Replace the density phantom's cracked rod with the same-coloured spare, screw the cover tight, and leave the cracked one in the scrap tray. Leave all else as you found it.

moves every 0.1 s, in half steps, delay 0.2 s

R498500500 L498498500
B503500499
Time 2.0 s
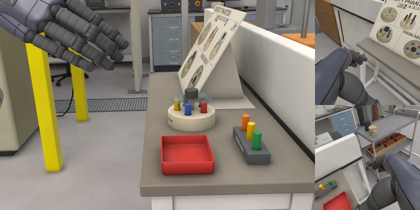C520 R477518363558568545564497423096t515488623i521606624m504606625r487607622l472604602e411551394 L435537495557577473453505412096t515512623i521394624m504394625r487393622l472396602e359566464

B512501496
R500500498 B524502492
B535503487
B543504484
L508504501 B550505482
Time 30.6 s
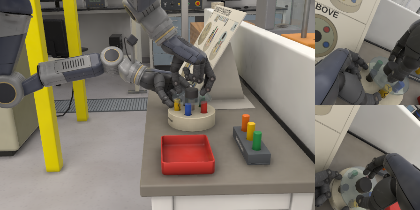C520 R519561445501600501595500468044t515517624i524576625m506576625r490540566l478539560e500484377 L514572455542551425412503452038t518490624i515416625m506456574r490459566l479461560e394565469

R498502498500600502500t500502500i500498500m500498500
R498500500500564500500t500507499i500496499m500496499l501500499
R498502498498524500500t501517497i499490499m500491498r500500497l501501498
Rt500502500i500499500m500499500r501500500l501500500
Rt499495501i500503501m500502501r500500501l500500501
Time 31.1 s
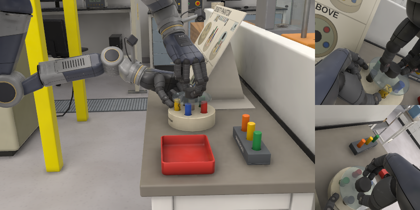C520 R519561445500600500545500411032t516524623i524571625m506571624r490540566l479539559e496492396 L514572455542551425412503452039t518490624i515417626m506456574r490459566l479461560e394564469

Rt501511498i499495499m500496499r500500501l500500501
R500502500t503529490i498485496m499486495r500500497l500500498
Rt505542481i498478493m499480492r500500497 Li497498500
R502500500500496500500t504538482i498480493m499483493r500500497l501500497
R502500498500462500500t504533486i498481494m500485494r500500497l501501497
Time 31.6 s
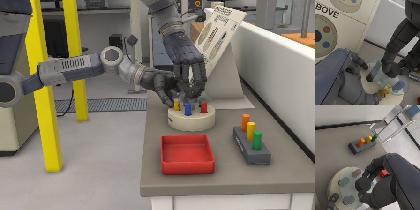C520 R519561445500600500545500411026t515527624i523569625m506567624r490540565l479539559e496492396 L514572455542551425412503452039t518490624i515417626m506456574r490459566l479461560e394564469

R502500498502420500500t503525491i498486496m500488496e515468450
R502500498502400502500t502522493i499488497m500490497r500500497l500500498 Le498500498
R502500500500394502500t502520493i499489497m500491497r500500497l500500498 Lt487499499i498498499
R502502502500394500500t502519494m500492497l500500498 Lt495495500i500504500r500500499l500500499
R500500502500396500500t501516496i499491498m500494498r500501498l500501498e504476408 Lt497490499i501509499m500500497r500500497l500500498
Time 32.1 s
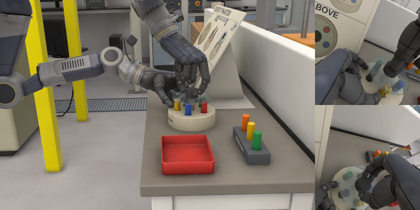C520 R519561445500600500587500450025t515528624i524569625m506567624r490540560l479540554e498486387 L514572455543551425412503452038t518489624i515416626m506456574r490459566l479461560e394565469

R500500502500396500500t501515496e498476404 Ll501500497
R498502504502396500500t502517495l500501499e492482406 Lt495493500i499507500m500500497r500500497
R496500502502404500500r499501499l500501499 Lt495500500i498504500m500500497r500500497l500500497
R496502502500414502500t503520495i499490498m500492498e487476446 Lt495499500i498504500m500500497r500500497
R496502504500422502500t503522493i498488497m500491497r499501499e487466470 Lt495501500i498503500r500499498l500499499
